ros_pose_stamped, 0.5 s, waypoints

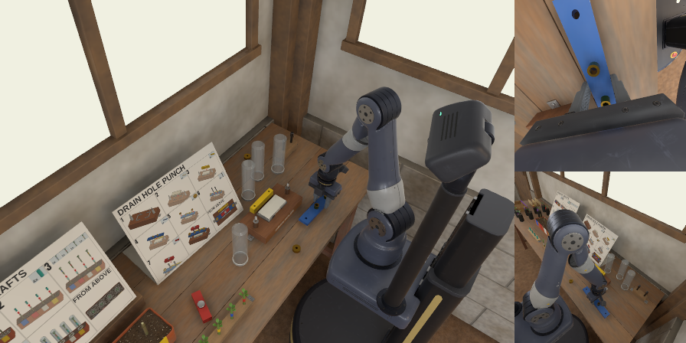R 331 -82 26, 0 0 -100, -100 4 0, 40. Base. Camera -73 888 1267, 41 -55 -73, -79 -61 2
pose: {position: {x: 0.3314, y: -0.0816, z: 0.0261}, orientation: {x: -0.691, y: 0.723, z: -0.001, w: 0.002}}
gripper: {position: 0.0396}
base: {forward: 0.0000, left: 0.0000, turn_left: 0.000}

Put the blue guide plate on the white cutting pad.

pose: {position: {x: 0.3719, y: -0.0296, z: 0.1029}, orientation: {x: -0.696, y: 0.718, z: -0.002, w: 0.001}}
gripper: {position: 0.0296}
